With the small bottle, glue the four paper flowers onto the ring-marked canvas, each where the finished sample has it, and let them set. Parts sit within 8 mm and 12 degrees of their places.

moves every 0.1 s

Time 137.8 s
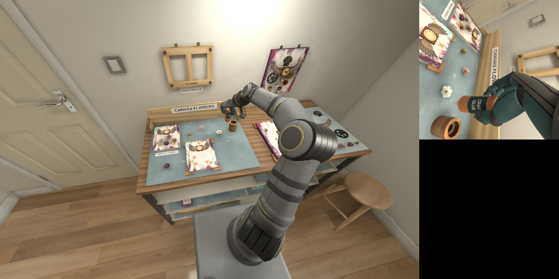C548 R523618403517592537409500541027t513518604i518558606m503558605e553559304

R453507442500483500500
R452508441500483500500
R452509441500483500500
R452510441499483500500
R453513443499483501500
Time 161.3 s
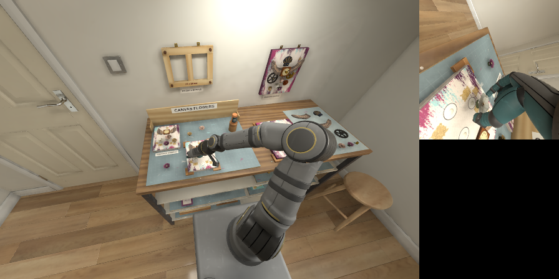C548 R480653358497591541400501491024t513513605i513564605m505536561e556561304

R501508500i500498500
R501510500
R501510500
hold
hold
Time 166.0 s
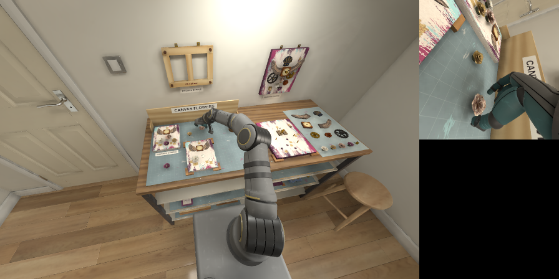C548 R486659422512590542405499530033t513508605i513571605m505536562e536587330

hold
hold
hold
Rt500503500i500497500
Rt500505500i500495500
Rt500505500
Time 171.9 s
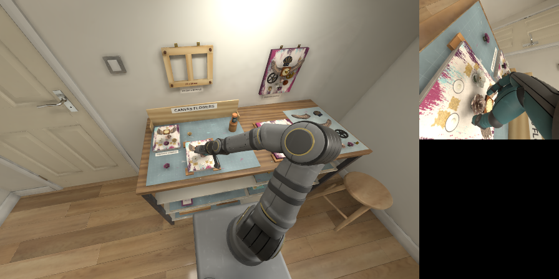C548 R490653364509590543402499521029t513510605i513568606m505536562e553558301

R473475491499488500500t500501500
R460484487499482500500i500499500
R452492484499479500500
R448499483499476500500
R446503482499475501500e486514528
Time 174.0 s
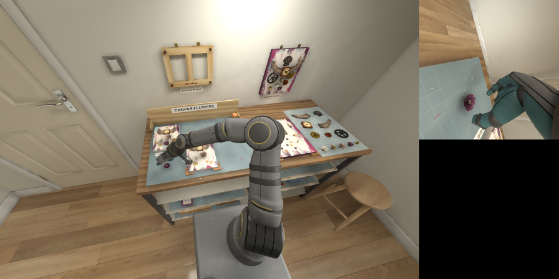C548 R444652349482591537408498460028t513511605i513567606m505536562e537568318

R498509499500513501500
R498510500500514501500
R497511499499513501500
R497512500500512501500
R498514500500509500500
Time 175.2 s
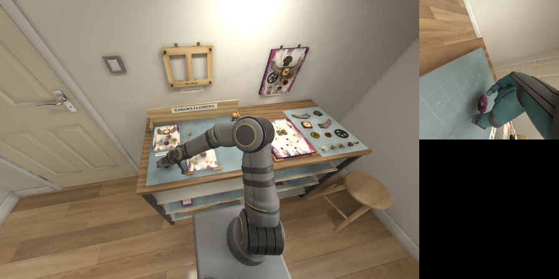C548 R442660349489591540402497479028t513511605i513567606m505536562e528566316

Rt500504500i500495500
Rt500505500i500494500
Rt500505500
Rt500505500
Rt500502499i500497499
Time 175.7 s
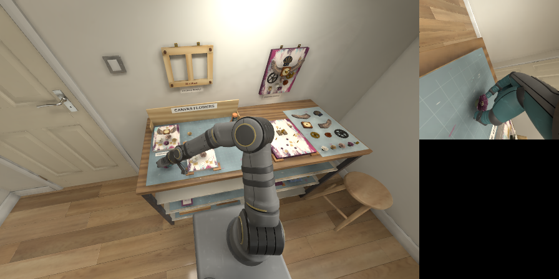C548 R442661349489591540402497479019t513517605i513561606m505536562e528566316

Rt500501499m500500499
hold
hold
hold
R501495500
R502489501
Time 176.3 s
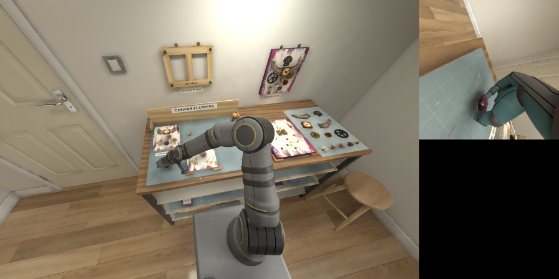C548 R442660349489591540402497479019t513516604i513560605m505536561e528566316

R506478501
R514470501
R529470502500499500500
R545475503
R559483504500498500500
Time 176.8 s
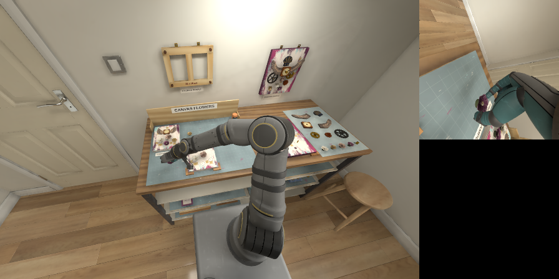C548 R452650350489591540402497479019t513516604i513560605m505536561e537561311

R568489504500498500500
R573494504500497500500
R574497505
R572501505499497500500
R566505504
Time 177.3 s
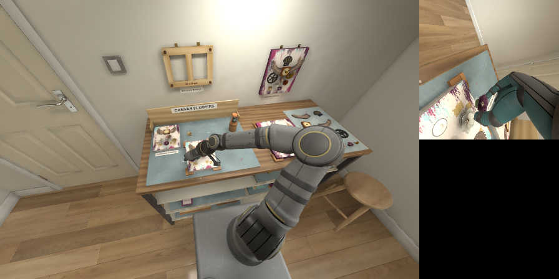C548 R480648351487591540403497475019t513516604i513560605m505536561e562564304

R550511503499498500500e536514483
R533515502500499500500e522511492
R517513501
hold
hold
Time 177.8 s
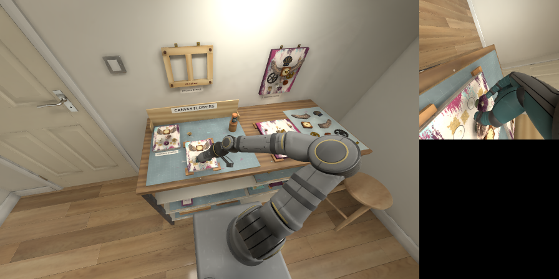C548 R491653352487591539403497474019t513516604i513560605m505536561e572569300

hold
hold
R500505500
R499509500
R499512500
R500510501
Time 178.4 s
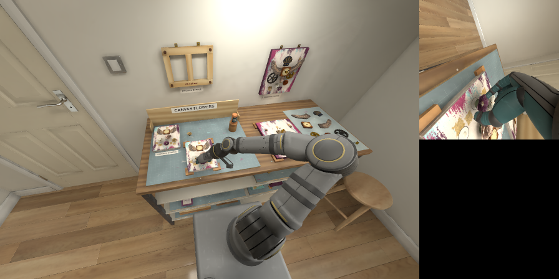C548 R490656352487591539403497474019t513516604i513560605m505536561e572569301

R500507501
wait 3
Rt500501500i500499500
hold
Rt500499500i500501500
Ri500501500
Rt500498500i500502500
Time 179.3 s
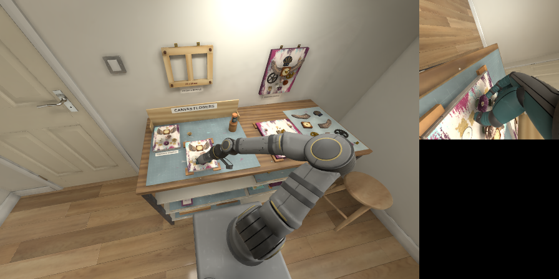C548 R490657352487591539403497474021t513515604i513561605m505536561e572570302

Rt500497500i500502500
Rt500498500i500503500
Rt500499500i500503500m500500501
Rt500501500
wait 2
R500489501
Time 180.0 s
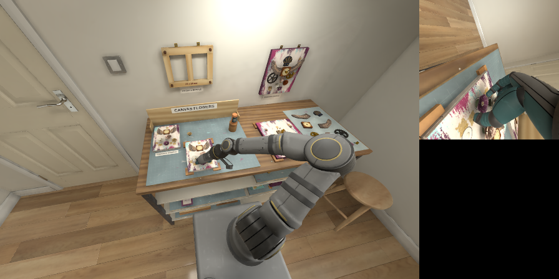C548 R490657352487591539403497474024t513514604i513565605m505536562e572570302

R499478504
R494472517500502500500
R487475532500503500500t500498500i500502500
R480484548501505500500
R476493559501506500500
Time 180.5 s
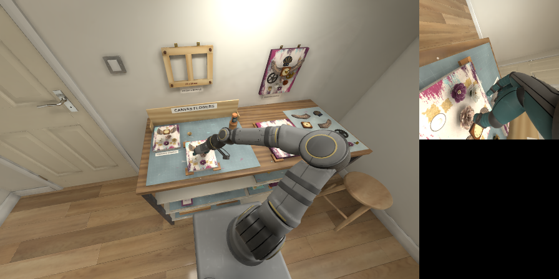C548 R486648362488591540403497477026t512513604i513566605m505536562e568568303

R474500564501506500500
R473504567501506500500
R473506568501507500500
R473507569502507499500
R474507567502507499500
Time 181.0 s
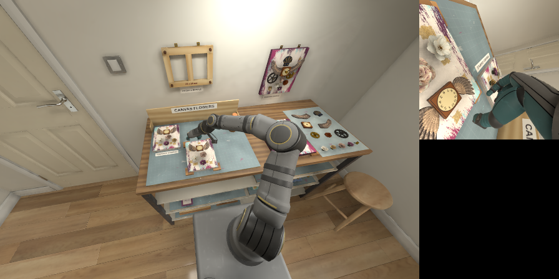C548 R476650389492591541401498486026t512512604i513566605m505536562e554575320

R475507563502506499500
R479506552501505500500
R485505539501504500500
R491503524501503500500
hold
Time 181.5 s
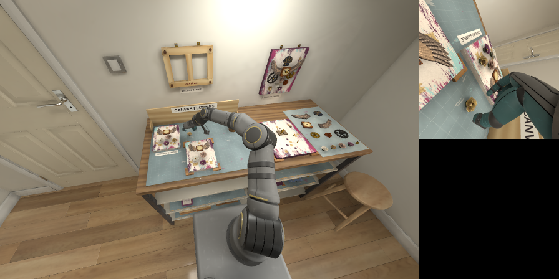C548 R469652406495590543400498492026t512512604i513566605m505536562e540586329

hold
hold
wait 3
R500502500500503500500
R499504501500507500500
R498507501500511501500
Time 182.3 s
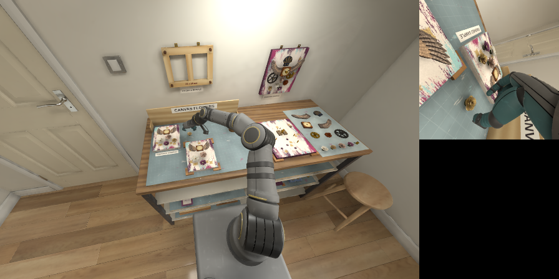C548 R468652407496590543400498495026t512512604i513566605m505536562e539586329

R497508502500513501500
R497509502500514501500
R497510502500514501500
R497511502500514500500
R498512502500513500500
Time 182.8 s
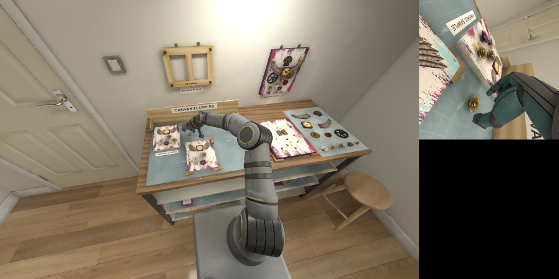C548 R467656408502590543401497511026t512512604i513566605m505536562e535583328

R499514502500510500500
R499515502
R500512501
hold
hold
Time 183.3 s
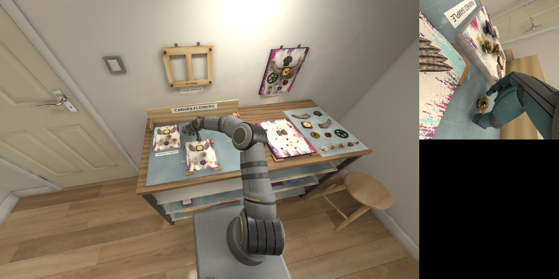C548 R467661408507590543402497522026t512512604i513566605m505536562e531583328

hold
Rt500503500i500497500
Rt500506500i500495500
Ri500495500
Rt500505500i500495500
Rt500501500i500498500
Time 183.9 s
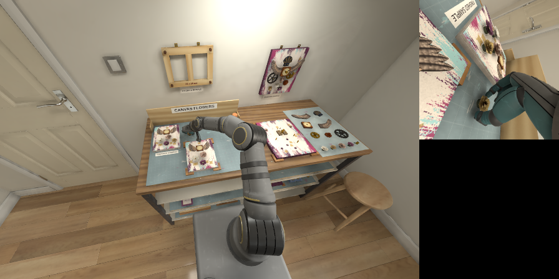C548 R467661408507590543402497522018t513518604i513561605m505536562e531583328

Ri500498500
Rt500501500m500500499
hold
Ri500498500
Rt500502500
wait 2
R500495500
R501489500i500498499
R503478496
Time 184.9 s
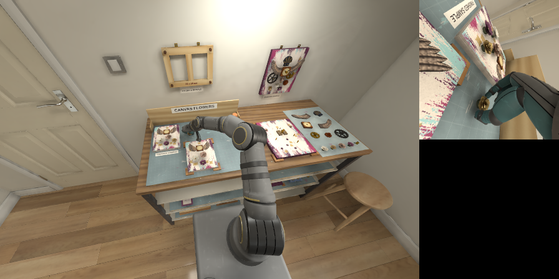C548 R467660408507590543402497522017t513518605i513560606m505536561e531583328

R508470489
R517470476500498500500
R526475463500497500500
R534484451500495500500
R538490443500494500500
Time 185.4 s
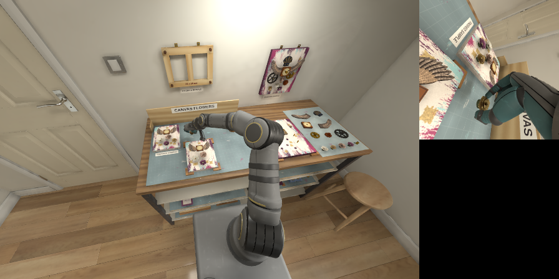C548 R474650399506590543402497519017t513518605i513559605m505536561e540571321

R541495439500494500500
R542497437500494500500
R542498437500494500500
R542498438499494500500
R540501441499494500500
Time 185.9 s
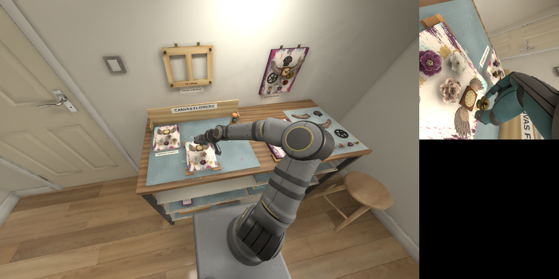C548 R490649374502590544401497512017t513518605i513559605m505536561e559563305

R537505446499494500500
R528511458
R519515472500497500500
R509513486
hold
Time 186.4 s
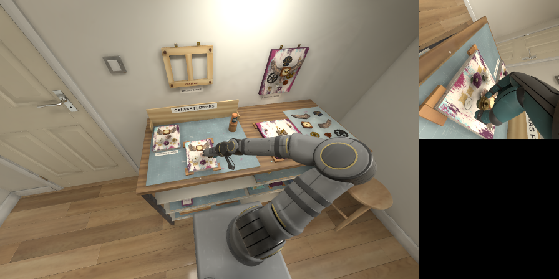C548 R500653358500590544400497506017t513518605i513559605m505536561e571564294

hold
hold
hold
R501504500
R502509500
R502511500
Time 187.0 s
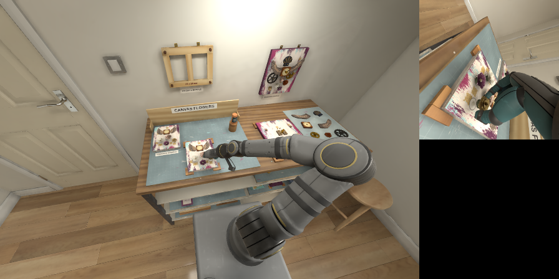C548 R501654358500590544400497506017t513518605i513559605m505536561e572565294

R501510500
R500506500
hold
R500501501
hold
hold
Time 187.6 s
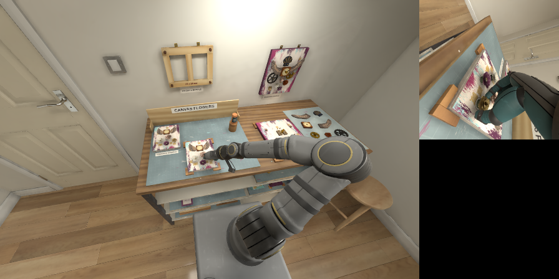C548 R501657358500590544400497506017t513518605i513559605m505536561e572566296

hold
Rt500501500i500499500
Rt501500500i500499500
Rt500499500i500501500
Rt500498500i500502500
Rt500497500i500503500
Rt500497500i500503500
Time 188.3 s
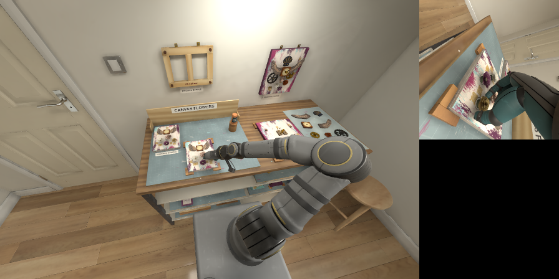C548 R501657358500590544400497506020t513516605i513562605m505536561e572566296

Rm500500501
hold
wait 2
R500488500i500501500
R501475500
R504459497
